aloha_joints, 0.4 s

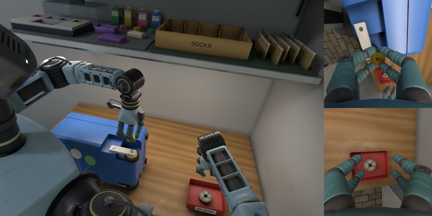R joints 74 72 -79 114 -117 74 -66, 520 -327 163, 42 -8 -90, 31 -92 23, 58, tips 19 -38 131, 19 37 131, -19 37 131, -19 -37 131. L joints 99 13 -83 98 -81 98 94, 392 -30 268, 0 0 -100, 99 15 0, 6, tips 19 10 130, 19 -12 130, -19 -12 130, -19 11 130. Torso joints 692. Base. Camera -38 -393 774, 72 41 -56, 53 -84 8
[1.720, 0.221, -1.449, 1.703, -1.410, 1.705, 1.649, 0.05, 0.019, 0.010, 0.130, 0.019, -0.012, 0.130, -0.019, -0.012, 0.130, -0.019, 0.011, 0.130, 1.290, 1.254, -1.371, 1.989, -2.045, 1.284, -1.154, 0.52, 0.019, -0.038, 0.131, 0.019, 0.037, 0.131, -0.019, 0.037, 0.131, -0.019, -0.037, 0.131, 0.692, 0.000, 0.000, 0.000]

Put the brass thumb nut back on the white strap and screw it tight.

[1.704, 0.159, -1.468, 1.726, -1.423, 1.671, 1.728, 0.00, 0.019, 0.008, 0.129, 0.019, -0.008, 0.129, -0.019, -0.008, 0.129, -0.019, 0.008, 0.129, 1.290, 1.252, -1.371, 1.989, -2.045, 1.285, -1.153, 0.53, 0.019, -0.038, 0.131, 0.019, 0.037, 0.131, -0.019, 0.038, 0.131, -0.019, -0.037, 0.131, 0.692, 0.000, 0.000, 0.000]
